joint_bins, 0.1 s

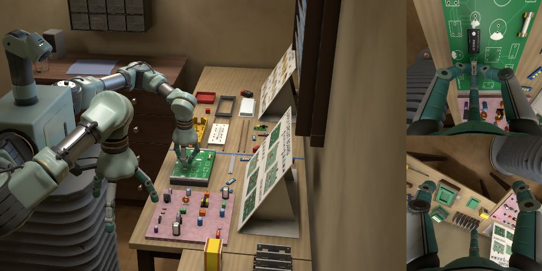R joints 118 60 -84 112 -123 146 89, 386 -319 318, 0 0 -100, 0 100 0, 142, tips 0 -82 147, 71 41 147, -71 41 147. L joints 80 68 -89 115 -131 103 45, 416 368 42, 0 4 -100, 87 49 2, 10, tips 0 12 146, 11 -7 146, -12 -7 146. Torso joints 297. Base. Camera 708 -1236 984, -12 88 -46, 99 14 0

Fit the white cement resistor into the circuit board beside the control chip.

128 128 128 128 128 128 128 255 128 128 128 128 128 128 128 128 128 128 128 128 128 128 128 128 0 128 128 128 128 128 128 128 128 128 128 128 128 128
